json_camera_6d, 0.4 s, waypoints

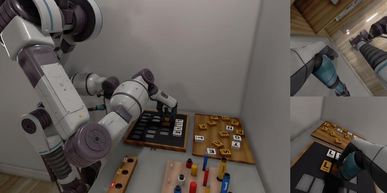R 114 115 1080, 4 87 49, 95 12 -28, 6, tips 21 39 153, 24 75 155, 9 55 78. L -297 135 1313, -74 48 48, -61 -77 -17, 119, tips 21 14 152, 30 -130 154, 6 -130 154. Base. Camera 1374, 1 -93 -36
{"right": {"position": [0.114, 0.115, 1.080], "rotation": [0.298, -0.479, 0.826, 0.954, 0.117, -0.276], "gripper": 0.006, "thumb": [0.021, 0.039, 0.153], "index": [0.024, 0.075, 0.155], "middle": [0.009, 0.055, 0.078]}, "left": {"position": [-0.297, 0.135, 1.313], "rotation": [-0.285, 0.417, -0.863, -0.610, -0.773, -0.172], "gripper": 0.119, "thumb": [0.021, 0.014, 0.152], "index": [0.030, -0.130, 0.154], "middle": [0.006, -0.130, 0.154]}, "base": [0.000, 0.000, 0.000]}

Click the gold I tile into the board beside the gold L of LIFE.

{"right": {"position": [0.114, 0.123, 1.085], "rotation": [0.298, -0.479, 0.826, 0.954, 0.117, -0.277], "gripper": 0.000, "thumb": [0.023, 0.056, 0.148], "index": [0.027, 0.058, 0.149], "middle": [0.009, 0.055, 0.079]}, "left": {"position": [-0.297, 0.135, 1.313], "rotation": [-0.285, 0.417, -0.863, -0.610, -0.773, -0.171], "gripper": 0.119, "thumb": [0.021, 0.013, 0.152], "index": [0.030, -0.130, 0.154], "middle": [0.006, -0.130, 0.154]}, "base": [0.000, 0.000, 0.000]}
